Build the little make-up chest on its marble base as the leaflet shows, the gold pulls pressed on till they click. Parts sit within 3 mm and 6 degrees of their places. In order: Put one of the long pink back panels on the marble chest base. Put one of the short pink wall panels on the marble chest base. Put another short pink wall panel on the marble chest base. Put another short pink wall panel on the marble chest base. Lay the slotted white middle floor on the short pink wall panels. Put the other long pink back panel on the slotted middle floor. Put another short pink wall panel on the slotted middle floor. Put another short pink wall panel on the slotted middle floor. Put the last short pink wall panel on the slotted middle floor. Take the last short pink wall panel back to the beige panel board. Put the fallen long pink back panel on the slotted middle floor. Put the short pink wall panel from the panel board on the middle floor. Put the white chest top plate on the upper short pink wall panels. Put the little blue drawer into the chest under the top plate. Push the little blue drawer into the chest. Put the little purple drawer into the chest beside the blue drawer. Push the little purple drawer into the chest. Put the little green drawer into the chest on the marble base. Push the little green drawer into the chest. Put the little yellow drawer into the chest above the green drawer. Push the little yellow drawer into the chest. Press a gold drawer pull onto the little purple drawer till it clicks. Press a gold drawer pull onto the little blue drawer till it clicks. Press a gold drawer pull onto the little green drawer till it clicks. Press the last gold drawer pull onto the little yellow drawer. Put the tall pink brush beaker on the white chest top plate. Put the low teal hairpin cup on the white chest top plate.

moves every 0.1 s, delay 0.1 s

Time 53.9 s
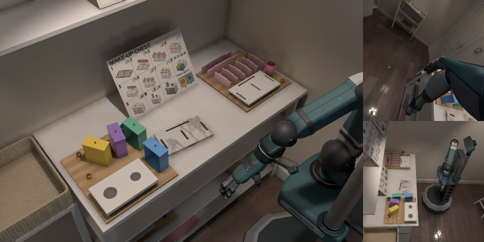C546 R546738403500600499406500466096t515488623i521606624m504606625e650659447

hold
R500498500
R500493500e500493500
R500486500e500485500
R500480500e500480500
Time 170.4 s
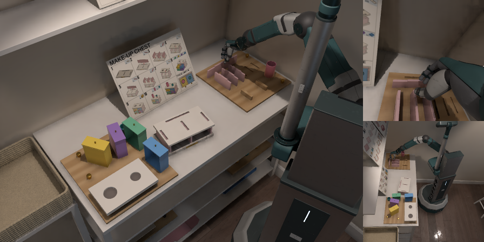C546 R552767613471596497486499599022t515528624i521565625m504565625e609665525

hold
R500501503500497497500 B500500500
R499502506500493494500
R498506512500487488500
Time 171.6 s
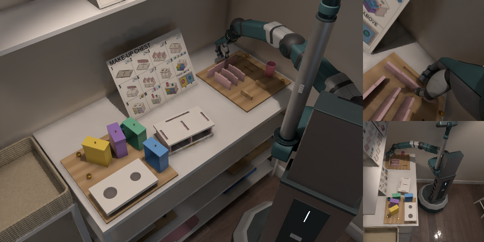C546 R552774627518598493440516578022t515528624i521565625m504565625e604694535

hold
hold
hold
R500507500
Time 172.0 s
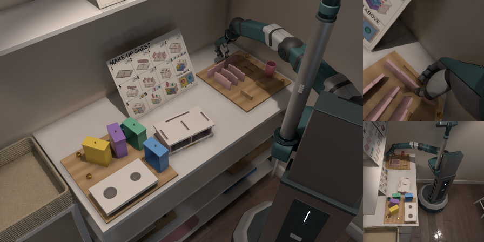C546 R552774628520598493438518576022t515528624i521565625m504565625e604698535

R500515500
R500522500
R500524500
R500520500
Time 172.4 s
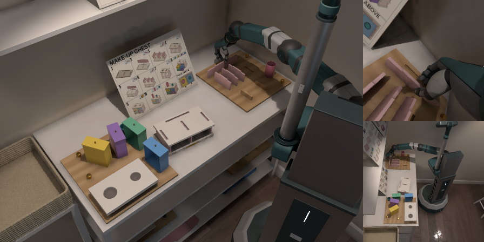C546 R552780628520598493438518576022t515528624i521565625m504565625e604702536

R500513500
R500506500
hold
hold
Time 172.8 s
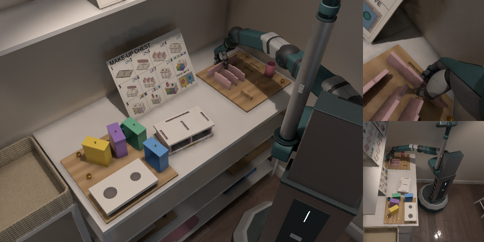C546 R552786628519598494438517576022t515528624i521565625m504565625e603707536

hold
R500500500t500505500i500496500m500496500
hold
Rt500505500i500495500m500496500
Rt500504500i500495500m500496500
